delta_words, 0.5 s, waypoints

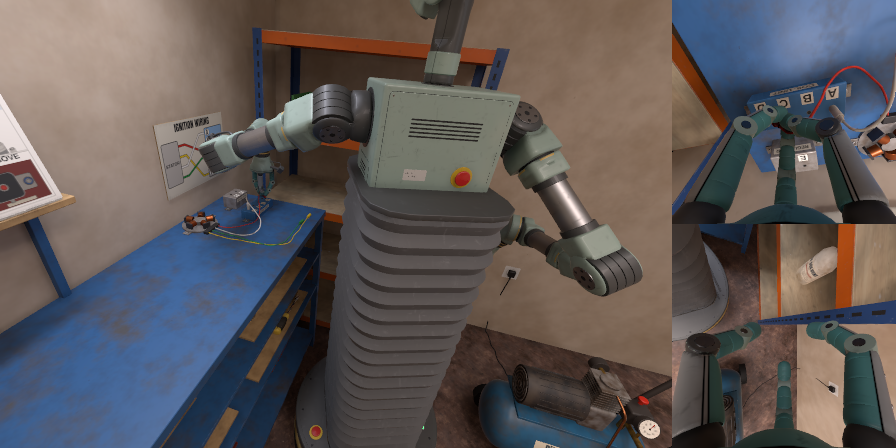R 518 589 906, -30 80 52, 68 -21 71, 59, tips 0 -38 146, 32 19 147, -32 19 147. L -249 492 1109, 0 100 0, 2 0 -100, 0, tips 0 3 143, 9 2 148, -9 1 148. Base. Camera 1427, 4 48 87, 100 -9 0

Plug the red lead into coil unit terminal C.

R right 0 open 1t500499501i500501500m499500500 L right 60 down 3 near 4 tipaway 0 open 30t500485490i467513474m533513474 B500500500
